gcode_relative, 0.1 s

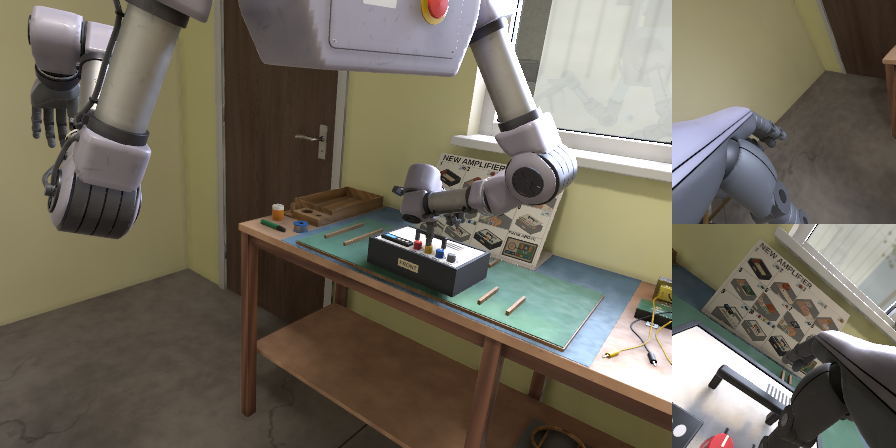R 235 -498 132, 6 -26 -96, 20 -94 27, 96, tips 15 -15 122, 26 106 124, 5 107 125, -11 40 66, -27 38 60. L 440 320 354, 0 0 -100, -100 0 0, 96, tips 15 12 123, 26 -105 124, 5 -106 125, -16 -106 122, -40 -102 103. Base. Camera -558 410 536, 77 -55 -32, -56 -83 7

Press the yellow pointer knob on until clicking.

T1 G91 G1 X-0.3 Y0.1 Z-5.0 A0.0 B0.0 C0.0 S92.6
